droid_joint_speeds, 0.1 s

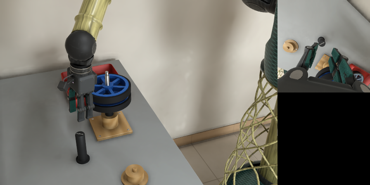R joints 128 41 25 96 -66 -54 40, 790 -406 203, 6 -8 -100, -14 -99 7, 44. Torso joints 684. Camera 1294 385 868, -58 -60 -55, -72 70 0

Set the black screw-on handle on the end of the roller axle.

[-0.35, 0.01, 0.18, -0.29, 0.25, -0.05, -0.63, 0.60, 0.001]
